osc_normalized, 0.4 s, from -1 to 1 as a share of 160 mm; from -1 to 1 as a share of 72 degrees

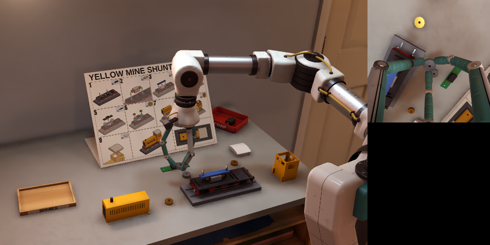R 558 95 82, 1 1 -100, 99 -15 1, 21, tips 0 -15 199, 15 9 200, -15 9 199. Camera -419 768 878, 72 -50 -48, -54 -84 5

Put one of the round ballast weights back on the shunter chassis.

[-0.270, -0.157, 0.057, 0.000, 0.000, 0.000, 0.93, 0.000, 0.000, 0.000, 0.000, 0.000, 0.000, 0.000, 0.000, 0.000]
